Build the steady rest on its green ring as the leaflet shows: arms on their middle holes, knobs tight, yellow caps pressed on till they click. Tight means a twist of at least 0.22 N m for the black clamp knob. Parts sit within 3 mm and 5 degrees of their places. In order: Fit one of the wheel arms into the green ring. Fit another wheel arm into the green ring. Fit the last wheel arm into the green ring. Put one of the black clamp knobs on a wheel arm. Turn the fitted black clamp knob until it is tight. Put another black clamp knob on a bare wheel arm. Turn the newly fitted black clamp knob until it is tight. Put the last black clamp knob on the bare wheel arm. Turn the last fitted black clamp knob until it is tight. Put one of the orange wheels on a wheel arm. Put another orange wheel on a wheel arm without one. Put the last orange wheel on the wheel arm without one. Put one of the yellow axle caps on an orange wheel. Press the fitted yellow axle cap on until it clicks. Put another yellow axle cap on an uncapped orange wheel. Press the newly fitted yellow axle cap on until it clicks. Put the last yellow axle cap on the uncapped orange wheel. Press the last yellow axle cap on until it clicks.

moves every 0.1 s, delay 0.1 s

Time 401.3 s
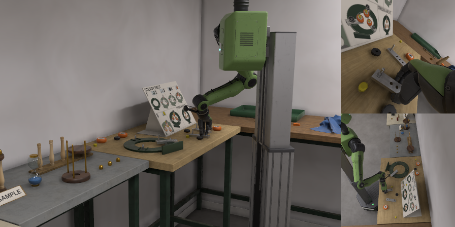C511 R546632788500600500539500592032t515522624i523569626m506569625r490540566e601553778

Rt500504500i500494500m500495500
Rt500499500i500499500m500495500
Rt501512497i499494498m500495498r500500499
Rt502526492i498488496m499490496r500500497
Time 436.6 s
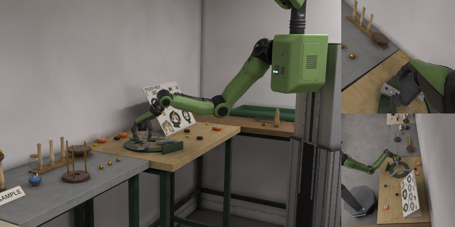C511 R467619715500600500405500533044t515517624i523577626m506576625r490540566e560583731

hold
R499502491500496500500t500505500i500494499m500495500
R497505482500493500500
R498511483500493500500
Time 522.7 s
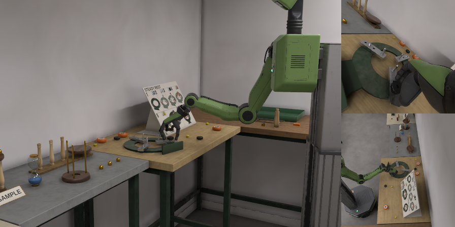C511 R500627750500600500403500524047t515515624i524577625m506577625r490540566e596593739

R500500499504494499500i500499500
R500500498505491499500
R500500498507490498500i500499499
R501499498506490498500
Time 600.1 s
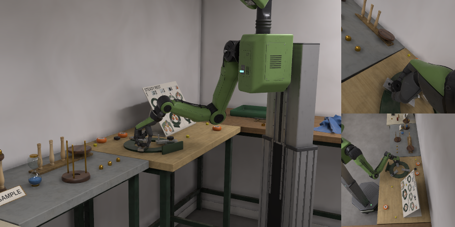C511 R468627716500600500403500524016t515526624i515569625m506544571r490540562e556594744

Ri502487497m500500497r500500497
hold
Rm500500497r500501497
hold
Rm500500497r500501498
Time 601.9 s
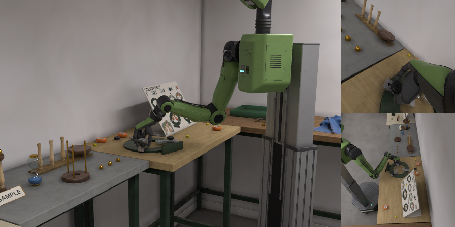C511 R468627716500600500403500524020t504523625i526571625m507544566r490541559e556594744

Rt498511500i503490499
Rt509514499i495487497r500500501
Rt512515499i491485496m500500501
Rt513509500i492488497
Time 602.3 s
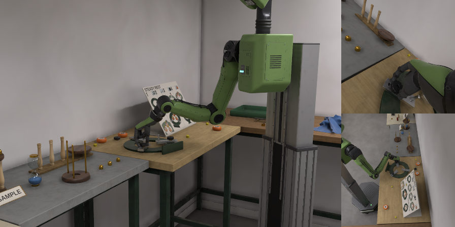C511 R468627716500600500403500524004t498533625i532562625m507544568r490541561e556594744

Rt512508500i492489497r500500501
Rt513508499
Rt513509497i492489495
Rt514510497i492489495m500500501
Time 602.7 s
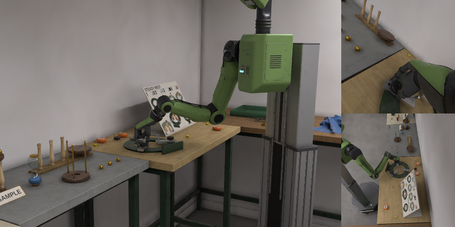C511 R468627716500600500403500524007t501531625i529564626m507544569r490541562e556594744

Rt514511496i491488495
Rt514513496i493487495
Rt513515495i494486495
Ri497485496
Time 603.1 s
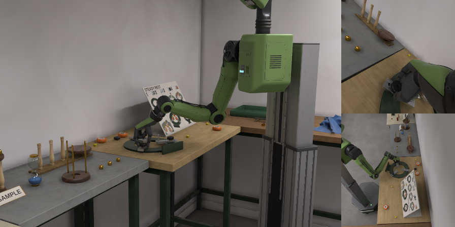C511 R468627716500600500403500524015t510526625i519568625m507544569r490541562e556594744

Rt503499500i496502500
Rt501496500i499504500
Rt499496500i500505500
Rt495498500i505503500
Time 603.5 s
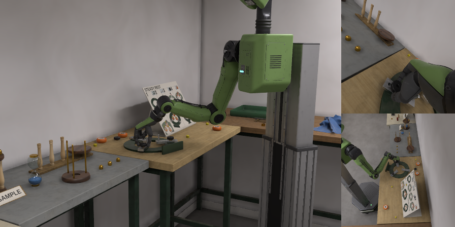C511 R468627716500600500403500524020t514523625i515571625m507544569r490541562e556594744

Rt488502500i512499500
Rt483506500i517494500
Rt485509499i515491500
Rt493510499i506490499
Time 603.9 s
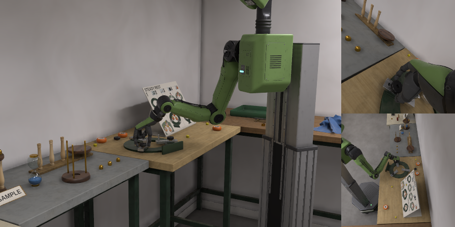C511 R468627716500600500403500524017t500524625i529570626m507544569r490541562e556594744

Rt504513500i497487498
Rt511515499i491485496
Rt514510500
hold
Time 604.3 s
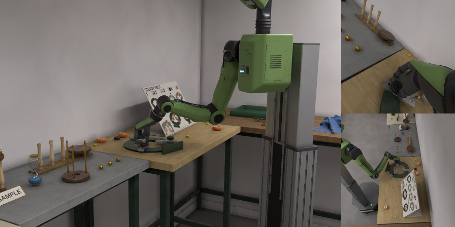C511 R468627716500600500403500524004t498533625i531562625m507544569r490541562e556594744

Rt514509499i493489496
Rt514509498i492489495
Rt514510497i491489495
Rt515511496i491488495
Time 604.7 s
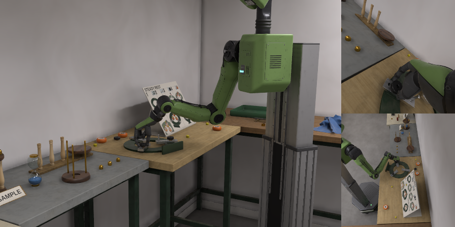C511 R468627716500600500403500524009t502530625i528565625m507544569r490541562e556594744

Rt514513496i492487495
Rt514514496i494486496
Rt512516496i496486496
Rt505500500i496501500
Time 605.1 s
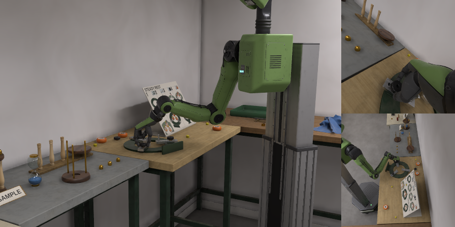C511 R468627716500600500403500524015t511526625i518568625m507544569r490541562e556594744

Rt502497500i498503500
Rt501495500i499505500
Rt498497500i503503500
Rt491500500i509500500
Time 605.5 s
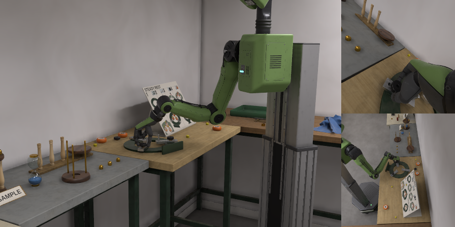C511 R468627716500600500403500524021t514522625i515572625m507544569r490541562e556594744

Rt484505500i515495500
Rt483509499i516492500
Rt490510499i510491499
Rt500512499i501489498
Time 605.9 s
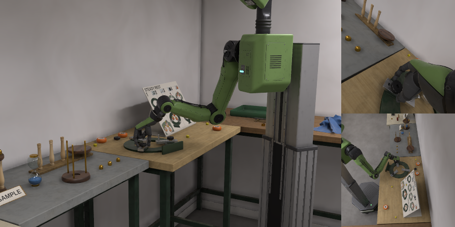C511 R468627716500600500403500524016t500525625i530569626m507544569r490541562e556594744

Rt509514500i493486497
Rt512514499i491485496
Rt513509500i492489497
Rt514509499
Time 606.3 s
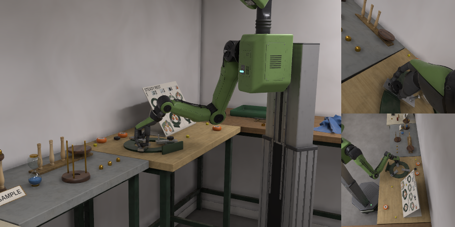C511 R468627716500600500403500524004t498534625i531562625m507544569r490541562e556594744

R500501500i492489496
Rt514510497i492489495
Rt515511497i492489495
Rt515512496i492488495
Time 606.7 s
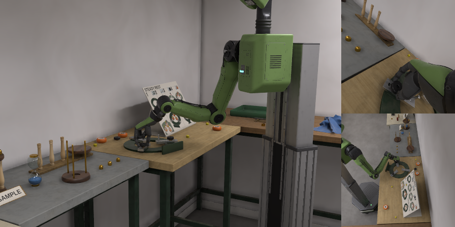C511 R468627716500600500403500524010t503529625i526565626m507544569r490541562e556594744

Rt514514496i493487496
Rt513515496i494486496
hold
Rt503499500i497502500
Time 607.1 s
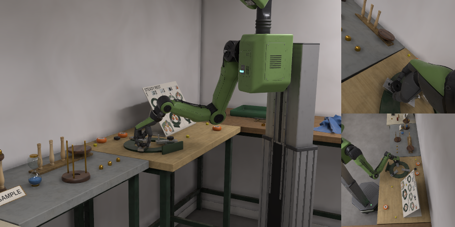C511 R468627716500600500403500524016t513526625i516568625m507544569r490541562e556594744

Rt501496499i499505500
Rt499496499i501505500
Rt494498500i507502500
Rt486502500i513498500
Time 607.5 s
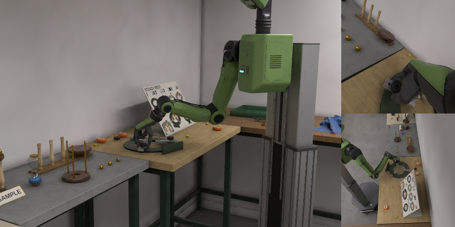C511 R468627716500600500403500524021t514522624i516573625m507544569r490541562e556594744

Rt482507500i516493500
Rt487510499i513491499
Rt496511500i504490499
Rt507514500i496487498
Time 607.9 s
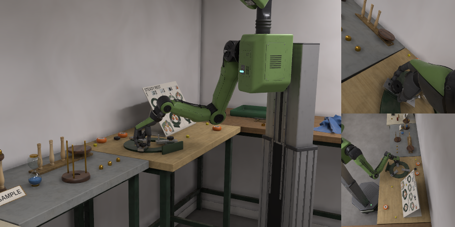C511 R468627716500600500403500524011t496529624i533566625m507544569r490541562e556594744

Rt512515499i492485496
Rt514510500i493488497
Ri492489496
Rt514508499
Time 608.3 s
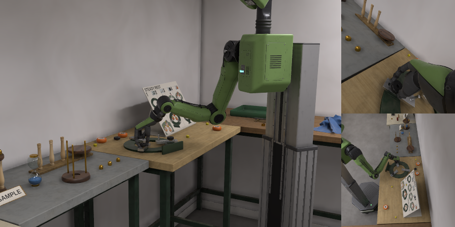C511 R468627716500600500403500524005t499533625i532562625m507544569r490541562e556594744

Rt513510498i491489496
Rt514511497i492488495
Rt514512496i492488495
Rt514514495i493487495
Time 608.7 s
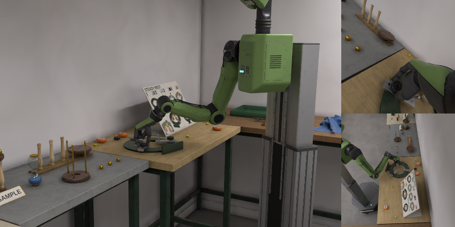C511 R468627716500600500403500524012t505528625i525566626m507544569r490541562e556594744

Rt513515495i494486495
Rt511516495i495485495
Rt504500500i496501500
Rt501497500i498504500
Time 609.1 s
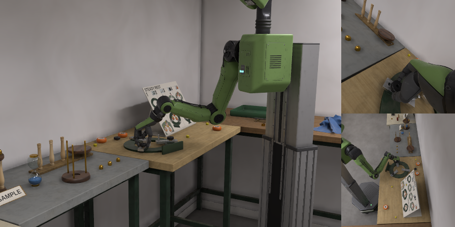C511 R468627716500600500403500524016t514525625i515568625m507544569r490541562e556594744

Rt500496499i501505500
Rt496497500i504503500
Rt489501500i511500500
Rt483506500i516495500
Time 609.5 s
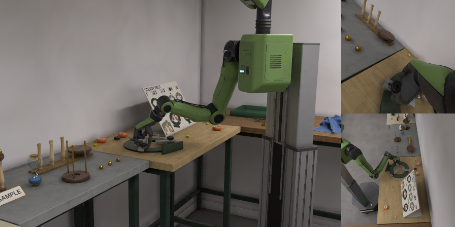C511 R468627716500600500403500524022t513521625i517573625m507544569r490541562e556594744

Rt484509499i516492500
Rt492510499i508491499
Rt503512500i499488498
Rt510515500i492485497
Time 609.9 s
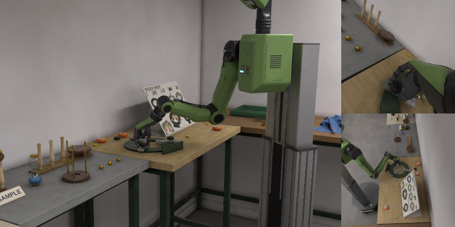C511 R468627716500600500403500524009t496530624i534564625m507544569r490541562e556594744

Rt511514499i491485496
Rt513509500i493489497
Rt513509499i492489496
Rt514509499i492489496
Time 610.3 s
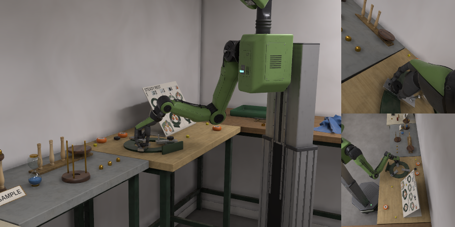C511 R468627716500600500403500524005t499533625i531562625m507544569r490541562e556594744

Rt514510497i491489495
Rt515511497i492488495
Rt515513496i493488495
Rt514515495i494487495
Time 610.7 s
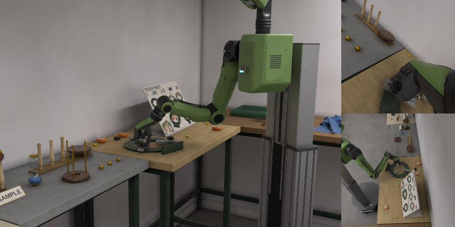C511 R468627716500600500403500524013t506527625i523566626m507544569r490541562e556594744

Rt512516495i495486495
Ri496485496
Rt503498500i496503500
Rt502495500i499505500
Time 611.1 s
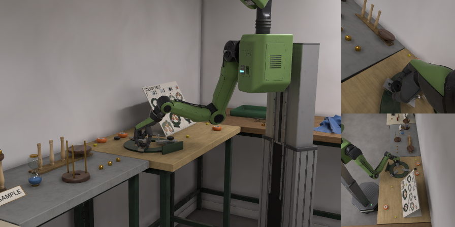C511 R468627716500600500403500524016t513525625i516568625m507544569r490541562e556594744

Rt500496500i502505500
Rt493499500i508502500
R500500500t485504500i514497500
Rt482508500i516492500
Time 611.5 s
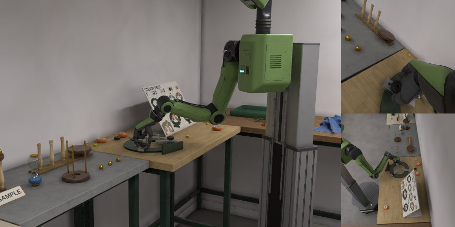C511 R468627716500600500403500524022t510522625i520573625m507544569r490541562e556594744

Rt488509500i511491500
Rt499511500i503489499
Rt509514499i495487497
Rt512516499i491485496
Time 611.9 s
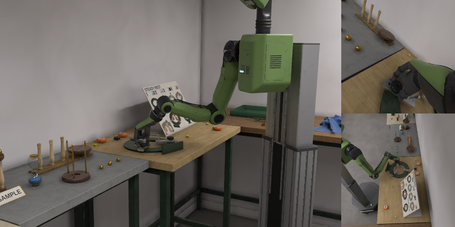C511 R468627716500600500403500524007t497532625i533563625m507544569r490541562e556594744

Rt513509500i492488497
Rt513508500
Rt514508499i492489496
Rt515509498i492489495
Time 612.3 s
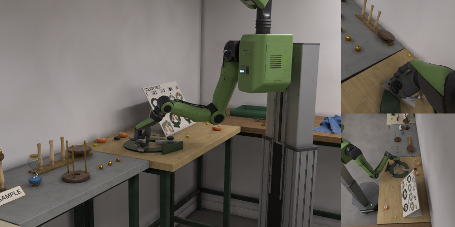C511 R468627716500600499403500524005t499533625i531562626m507544569r490541562e556594744

Rt515509497i491489495
Rt516510497i491488495
Rt517512497i492488496
Rt516513497i493487496
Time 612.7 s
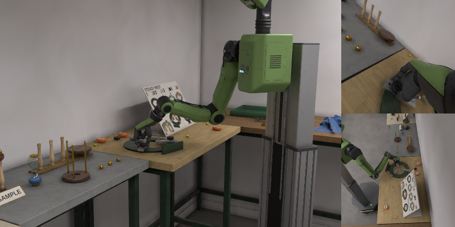C511 R468627716500600500403500524011t503529624i522567625m507544569r490541562e556594744

Rt516514496
Rt510497501i496502500
Rt509493501i498505500
Rt508493501i500505500
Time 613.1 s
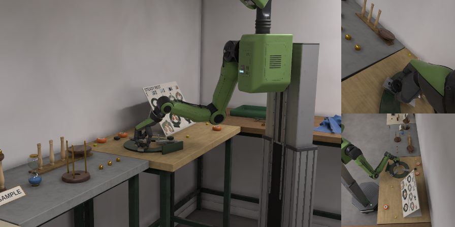C511 R468628716501600500403501524015t508526624i516569626m507544569r490541562e556594744

Rt498496500i505503500
Rt488501500i512498500
Rt483506500i516494500
Rt484509499i514491499
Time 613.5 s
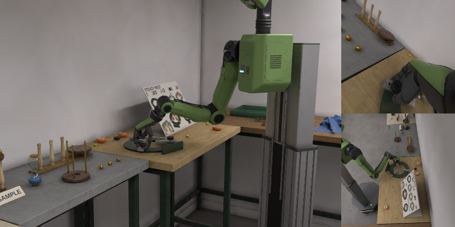C511 R468627716500600500403500524021t506522625i523572626m507544569r490541562e556594744

Rt494511499i506490499
Rt504513500i497488498
Rt512515499i492485496
Rt514510500i492488497
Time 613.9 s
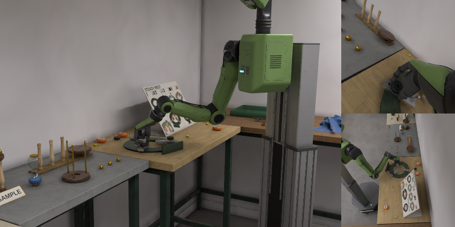C511 R468627716500600500403500524005t497533625i532562625m507544569r490541562e556594744

hold
Rt513508499i492489496
Rt514509498i492489495
Rt516509498i492489495
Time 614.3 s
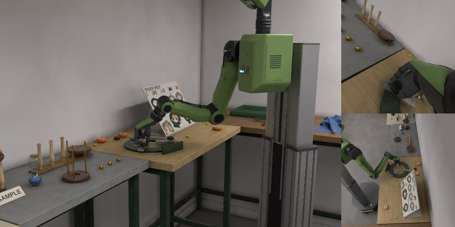C511 R468627716500600500403500524005t498533624i529563626m507544569r490541562e556594744

Rt517509497i491489495
Rt519510498i492488496
Rt519510498i493487496
Rt518511498i495486496
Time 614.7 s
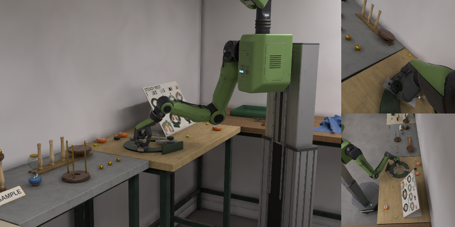C511 R468627716500600500403500524009t501532623i521567625m507544569r490541562e556594744

Rt513494502i495502500
Rt512491502i497504500
Rt511489502i499506500
R499498498500500501500t502495500i502503499
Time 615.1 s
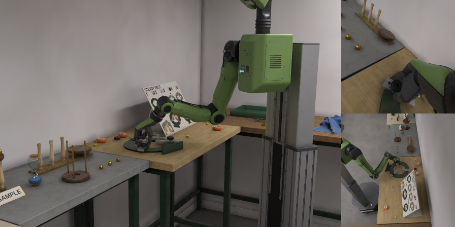C511 R468627716501600500403501524018t512525625i515571626m507544569r490541562e556594744

Rt492499500i509500500
Rt484504500i515495500
R500500501t483508500i516492500
Rt490510499i510491499
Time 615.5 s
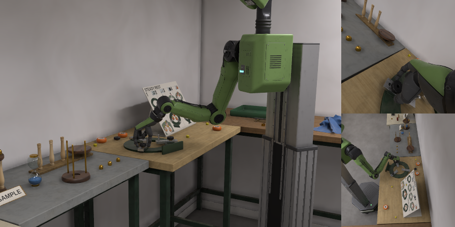C511 R468627716500600500403500524019t502523625i527571626m507544569r490541562e556594744

Rt501512500i501489499
Rt510515499i494486497
Rt512515499i491485496
Rt513509500i492489497
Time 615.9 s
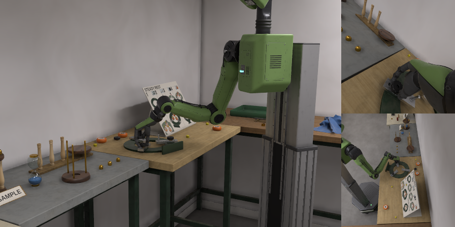C511 R468627716500600500403500524005t498533625i532561625m507544569r490541562e556594744

Rt513509499i492489496
Rt514509499i492489496
Rt515509498i492489495
Rt517510497i492490495
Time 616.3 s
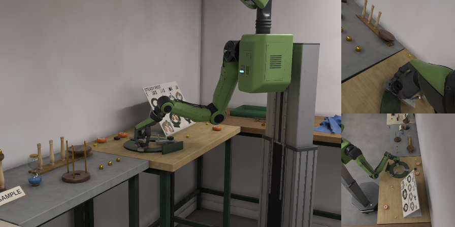C511 R468627716499600499403500523006t498532624i529563625m507544569r490541562e557594744

Rt518510497i491490495
Rt519510498i492488496
Rt519511498i493487496
hold
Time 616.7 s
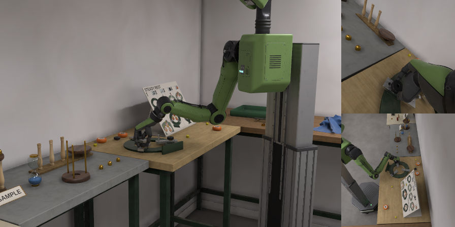C511 R468628716500600500403500523009t502532623i519567625m507544569r490541562e557594744

Rt513507499i499489497
Rt512496501i500498499
R499497497t511489502i499505500
Rt511489502i499506500
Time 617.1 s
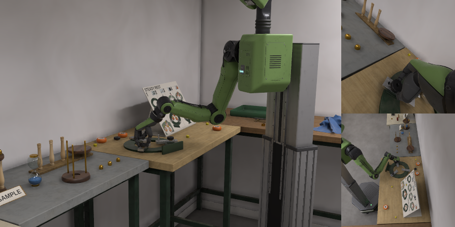C511 R468628717501600500403501523010t503531622i516568625m507544569r490541562e557594744

hold
R500499501
hold
hold
